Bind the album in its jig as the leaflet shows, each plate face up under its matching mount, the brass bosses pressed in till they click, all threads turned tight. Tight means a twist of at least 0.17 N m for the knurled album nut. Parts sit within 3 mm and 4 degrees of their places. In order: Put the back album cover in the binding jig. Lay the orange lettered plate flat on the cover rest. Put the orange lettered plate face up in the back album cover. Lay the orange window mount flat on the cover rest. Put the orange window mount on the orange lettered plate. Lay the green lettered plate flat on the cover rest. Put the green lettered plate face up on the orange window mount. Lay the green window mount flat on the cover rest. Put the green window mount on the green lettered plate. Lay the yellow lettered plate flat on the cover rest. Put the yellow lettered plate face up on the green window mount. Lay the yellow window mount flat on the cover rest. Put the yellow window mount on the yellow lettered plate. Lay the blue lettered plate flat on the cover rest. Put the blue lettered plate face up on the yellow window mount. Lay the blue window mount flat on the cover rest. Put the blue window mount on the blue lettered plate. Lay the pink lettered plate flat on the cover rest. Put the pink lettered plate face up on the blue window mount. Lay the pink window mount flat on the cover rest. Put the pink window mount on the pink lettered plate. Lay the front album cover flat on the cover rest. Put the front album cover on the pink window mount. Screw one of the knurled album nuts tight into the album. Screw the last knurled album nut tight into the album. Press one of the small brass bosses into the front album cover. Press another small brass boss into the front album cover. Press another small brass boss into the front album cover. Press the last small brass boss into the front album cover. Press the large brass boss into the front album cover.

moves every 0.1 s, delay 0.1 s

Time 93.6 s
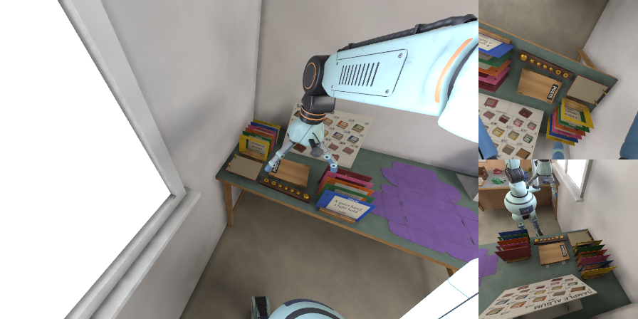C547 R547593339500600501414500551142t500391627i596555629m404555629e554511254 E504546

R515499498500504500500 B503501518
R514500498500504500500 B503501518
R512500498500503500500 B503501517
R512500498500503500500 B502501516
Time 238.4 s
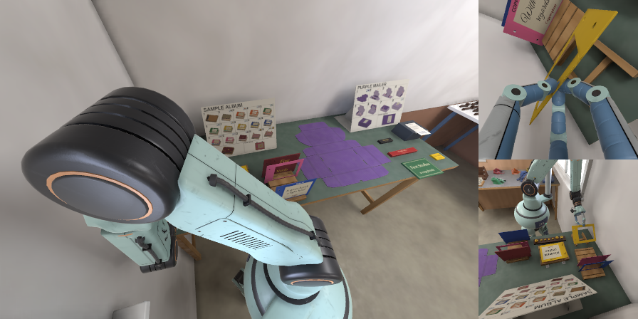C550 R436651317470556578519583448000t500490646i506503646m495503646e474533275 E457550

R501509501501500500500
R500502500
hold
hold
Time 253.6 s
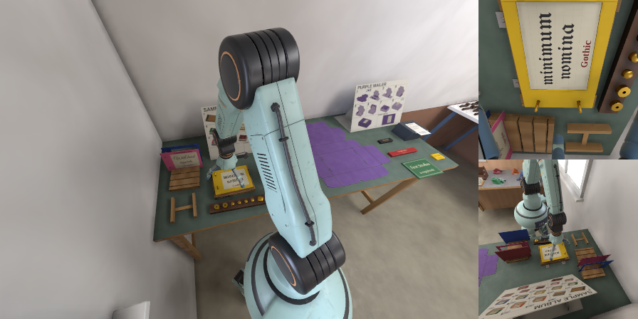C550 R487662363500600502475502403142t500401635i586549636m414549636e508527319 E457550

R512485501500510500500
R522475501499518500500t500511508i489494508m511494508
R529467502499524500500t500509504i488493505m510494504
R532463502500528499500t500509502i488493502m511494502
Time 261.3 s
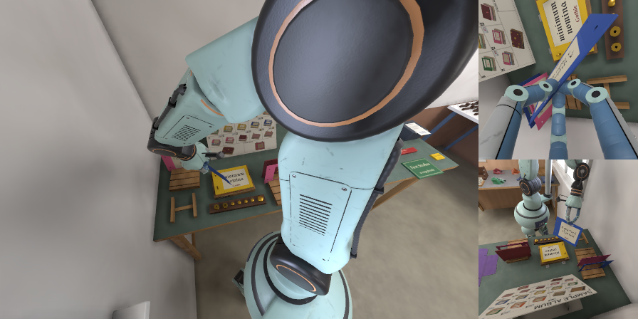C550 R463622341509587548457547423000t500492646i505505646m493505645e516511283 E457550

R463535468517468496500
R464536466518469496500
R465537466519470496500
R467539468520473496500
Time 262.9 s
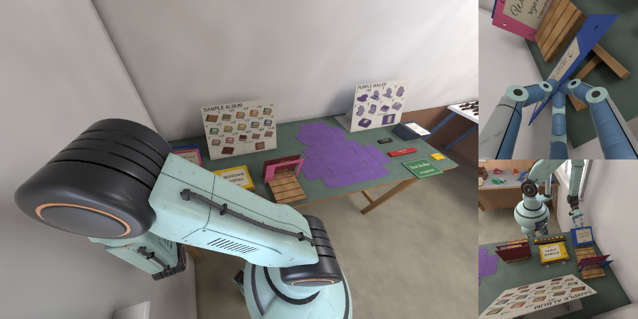C550 R438659314469554578520584449000t500492647i505505646m493505645e466540272 E457550

R503517492t500509495m506495496
R502518493i496494497
R502519494t500508496m506495496
R502519495m506495496
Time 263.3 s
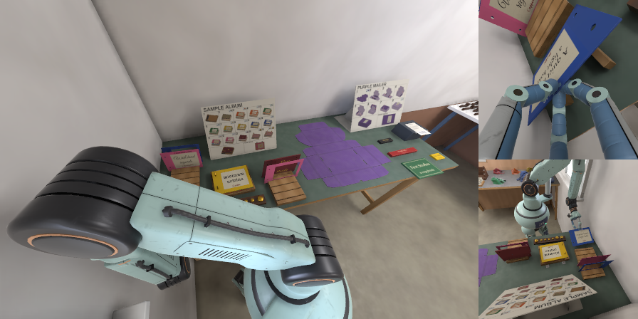C550 R439666311469554578519584449001t500492646i506506647m493506646e462546269 E457550

R502519496
R501518497t500506497i493493495m505495496
R501515498i493493495
R501509499
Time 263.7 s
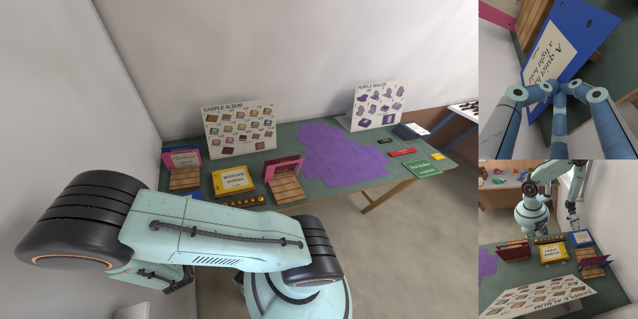C550 R440674310469554578519584450002t500492646i506506647m493507646e456554267 E457550

Rm505494496
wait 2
Rt500505498i495494496m504495497
Rt500498500i502497498m498498499
Rt500491500i509501499m493501500
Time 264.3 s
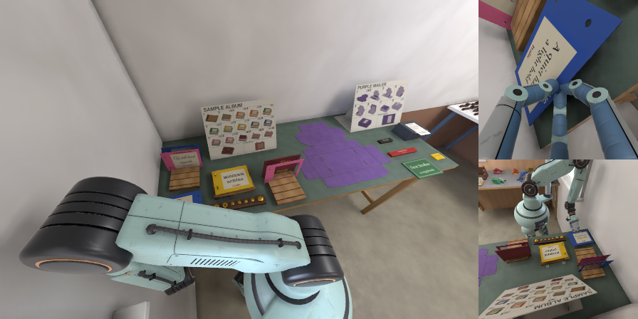C550 R440676309469554578520584449002t500492646i506507647m493507646e455556267 E457550

Rt500489500i511503499m491502500
Rt500490500i511503500m491503500
Rt500495501i506503501m495502501
Ri502501501
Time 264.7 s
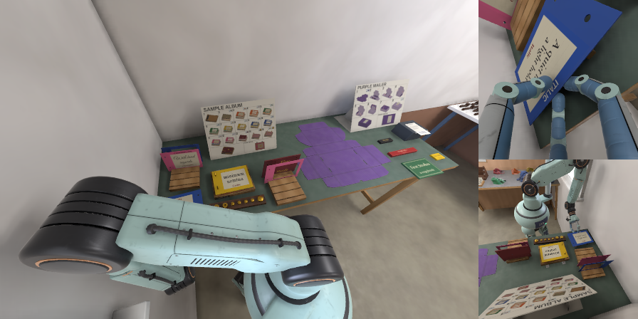C550 R440676309469554578520584449020t500481646i515509646m485509646e455556267 E457550

Rt500501500
R501501497
R504502491
R506498486
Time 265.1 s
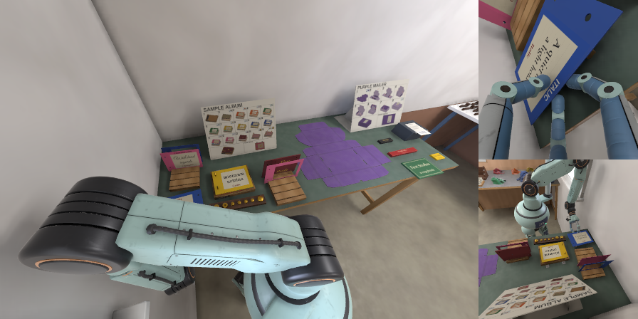C550 R440676309469555578520584449024t500480647i517510647m482510647e455556267 E457550

R506490484
R504484487
R502481492
R501486497
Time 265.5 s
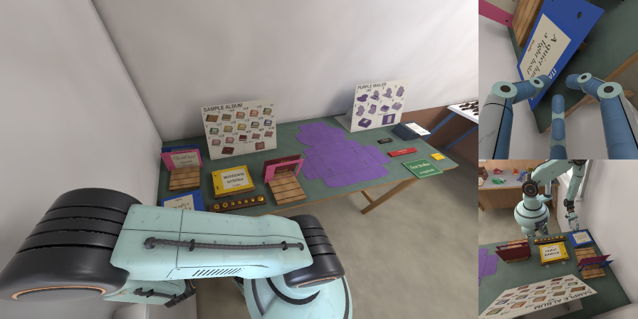C550 R442672302469554578519584449024t500481646i517510647m482510647e459550261 E457550

R501493499
hold
hold
hold
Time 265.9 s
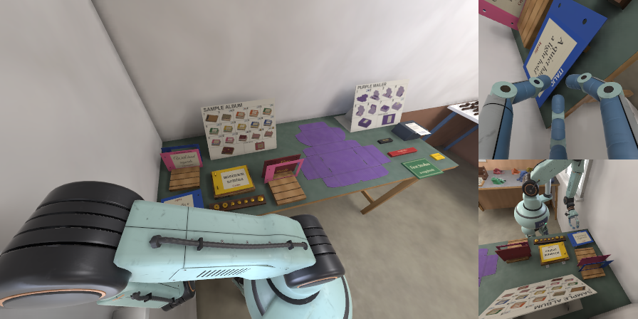C550 R443669302469555578520584449024t500481646i517510647m482510647e460548260 E457550

R499497503495506507500t500488500i510506500m490506500
R499493506489513515500t500476500i520512500m480512500
R499490509483519522500t500467500i529517500m471517500
R498488511479525526500t500463500i533519500m467519500
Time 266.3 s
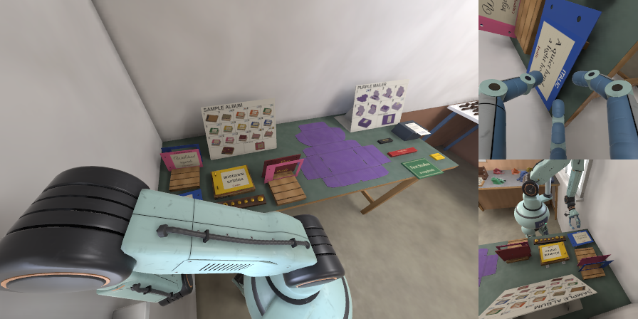C550 R442667303471559575500579438054t500464647i529517647m470517647e463545263 E457550

R498486512477529527500t500462499i534520499m466520499
R499486512477531527500t500463494i534520493m466520493
R499485512477533526500t500465487i534519485m466519485
R498486512478534524500t500474486i525514486m476514486
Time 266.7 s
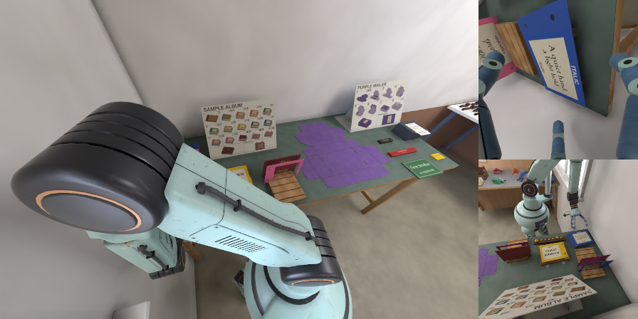C550 R442661309476575562436536432142t500411642i576544642m424544642e477530276 E457550

R498487512479536523500t500485490m486508490
R498489512480537521500t500495495
R498493512481537518500t500499498
R498496512481538517500
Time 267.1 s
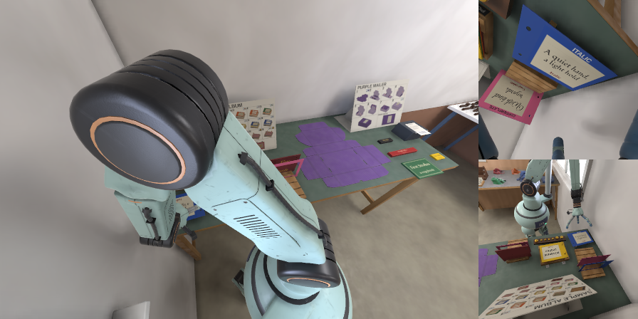C550 R441656313481584550405497469142t500396632i590552633m410552633e485524281 E457550

R499500512481539516500i500500499
R499503512482541514500
R498507512483543512500
R498511512484542510500
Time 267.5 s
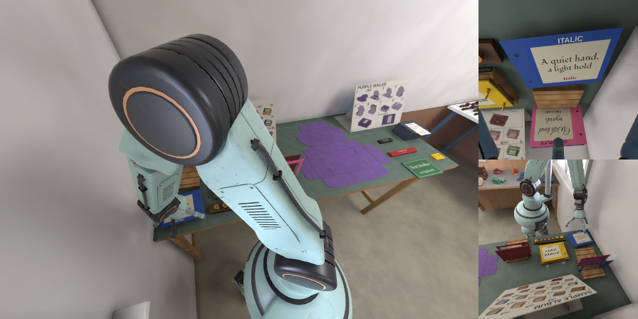C550 R440658318488594532413474542142t500396631i590552633m410552632e489523289 E457550

R499512512484543508500
R499512512485544507500
R499512511486544505500
R498513511486545503500
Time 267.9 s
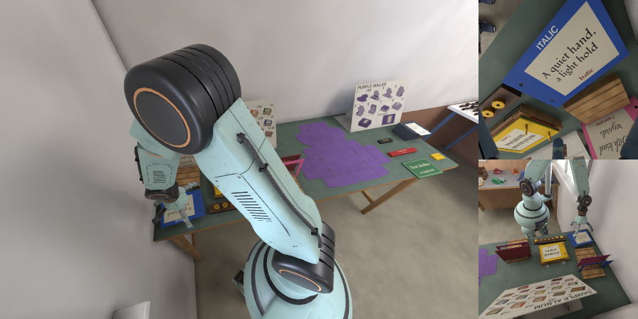C550 R440663323494599516462483591142t500396631i590552633m410552632e486528297 E457550

R498514511487545501500
R498516510489540499500
R499520507493527499500
R500522503496513499500
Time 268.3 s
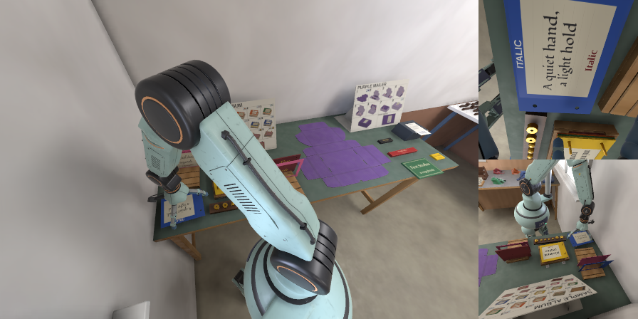C550 R439670327500600501519499598142t500396631i590552633m410552632e481535305 E457550

R501514500499504500500
R501505500
R500500500
hold
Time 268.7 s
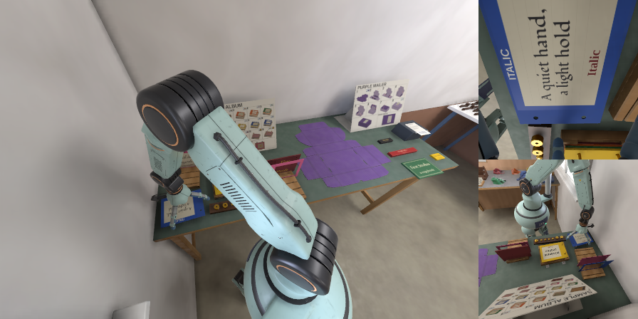C550 R439674327500600500522500597142t500396631i590552633m410552632e479538306 E457550

R500501500t500506505i495497504m505497504
R499505500500498500500t500512509i489494508m511494508
R499509500499497500500t500512509i490494508m510494508
R499509500t500511508i490494508m509495507
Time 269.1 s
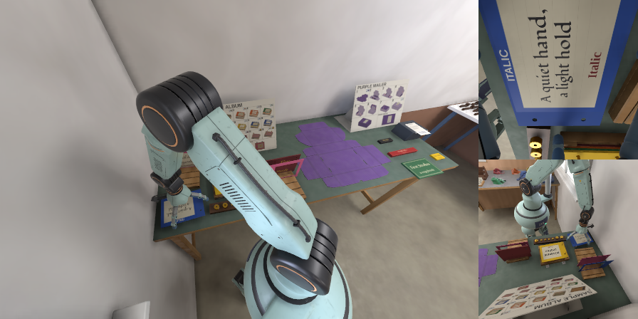C550 R439676327500600500520500598142t500406639i582547639m418548639e478539307 E457550

R499507500500499500500t500510506i490494507m511494507
R500504500t500500499i497498502m503498502
Rt500502500i495497502m505497502
Ri495496502
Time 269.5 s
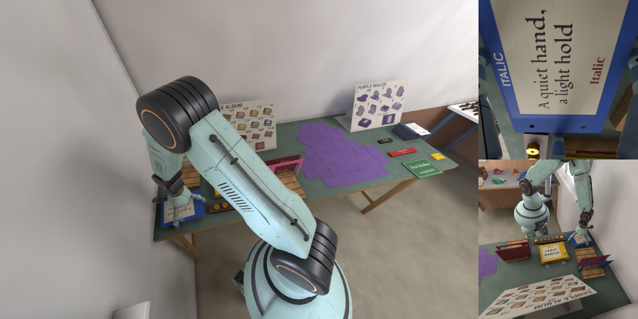C550 R439678327500600500519500598142t500411642i577545642m424544643e477540308 E457550

Rt500504502i495496503
Rt500504502
hold
Ri495496503m503498502
Ri495495503
R500499500
R500488500
R501474502500497500500
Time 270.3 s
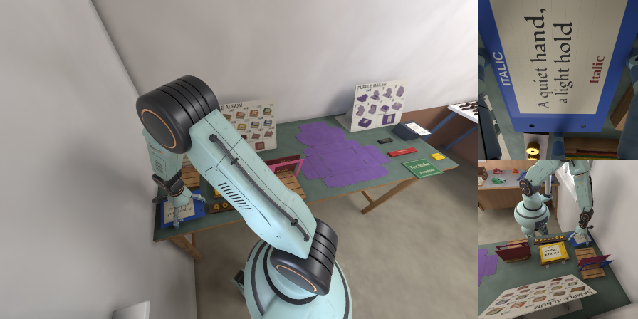C550 R439677327500600500519500598142t500411642i577544642m424543643e477540307 E457550

R505460506500490500500
R510450511500482500500
R513446514500477500500
R515443516500475499500
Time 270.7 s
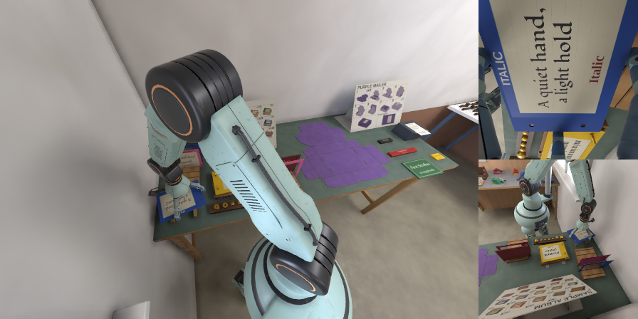C550 R442655332499600500495500600142t500411642i577544642m424543643e491527302 E457550

R516444516499474499500
R516444516499472499500
R518444518500469499500
R521446520500465499500t501505502i496495502m502499501
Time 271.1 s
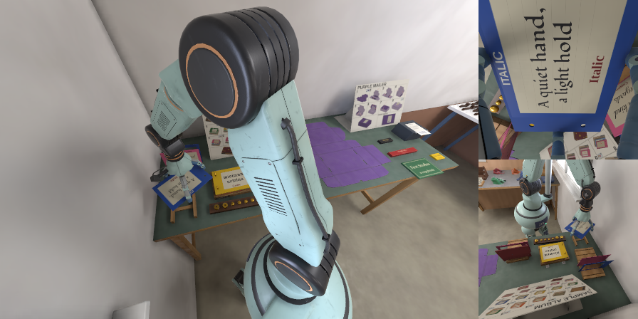C550 R449634338500600500459500591142t500411642i577544642m424543643e502519298 E457550

R525452521500460499500
R528458523500456500500
R530470523500453499500
R531483523500452499500
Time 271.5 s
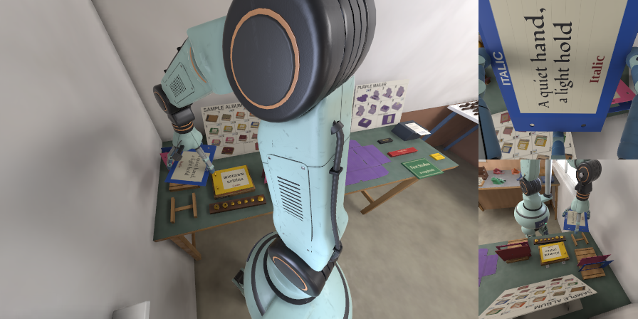C550 R460614347499600500413499549142t500411642i578544642m425544643e514513293 E457550

R532499521500451499500
R534513520500451499500
R534529518500453499500
R533541516500454499500t501504502i495496503m501499500
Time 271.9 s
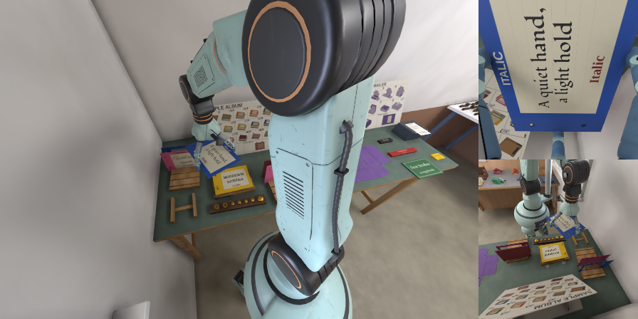C550 R474615357500600500403500477142t500411642i578544642m425544643e518512294 E457550

R528549512500460500500
R526554510500464500500
R524556509501468500500
R522558507501471500500
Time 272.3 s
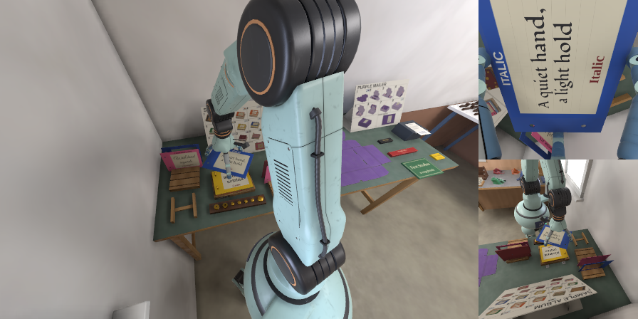C550 R488640363500600499437499423142t500411642i577544642m424544643e516518307 E457550

R520557506500473499500
R518554505501475499500
R515544504501480500500
R510529503501486500500
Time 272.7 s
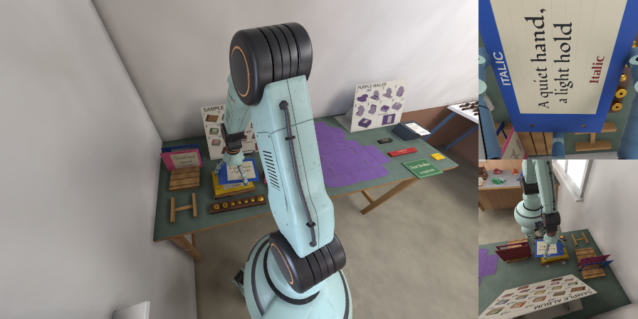C550 R495661365501600499466500406142t500411642i577544642m424544643e512525319 E457550

R506515501501493500500
hold
R500500499500500500500
hold
